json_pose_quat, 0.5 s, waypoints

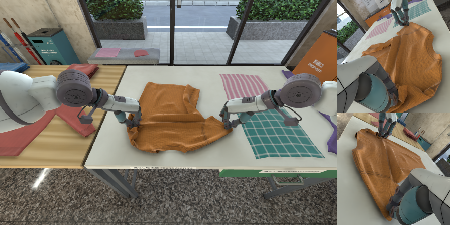R 582 -261 821, 1 1 -100, 50 87 1, 0, tips 20 55 152, 32 63 155, 7 63 153. L 580 156 824, -1 0 -100, -50 87 0, 0, tips 19 -56 151, 28 -66 154, 5 -60 154. Base. Head 0 48. Camera 244 0 1275, 67 0 -74, 0 -100 0
{"right": {"position": [0.582, -0.261, 0.821], "rotation": [0.004, 0.260, 0.966, 0.004], "gripper": 0.000, "thumb": [0.020, 0.055, 0.152], "index": [0.032, 0.063, 0.155], "middle": [0.007, 0.063, 0.153]}, "left": {"position": [0.580, 0.156, 0.824], "rotation": [0.002, 0.258, -0.966, -0.001], "gripper": 0.000, "thumb": [0.019, -0.056, 0.151], "index": [0.028, -0.066, 0.154], "middle": [0.005, -0.060, 0.154]}, "base": [0.000, 0.000, 0.000], "head": [0.003, 0.838]}

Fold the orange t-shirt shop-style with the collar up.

{"right": {"position": [0.582, -0.260, 0.819], "rotation": [0.004, 0.260, 0.966, 0.003], "thumb": [0.026, 0.083, 0.138], "index": [0.028, 0.042, 0.145], "middle": [0.007, 0.056, 0.149]}, "left": {"position": [0.578, 0.177, 0.823], "rotation": [0.003, 0.258, -0.966, -0.002], "thumb": [0.025, -0.083, 0.139], "index": [0.029, -0.046, 0.145], "middle": [0.007, -0.052, 0.149]}}
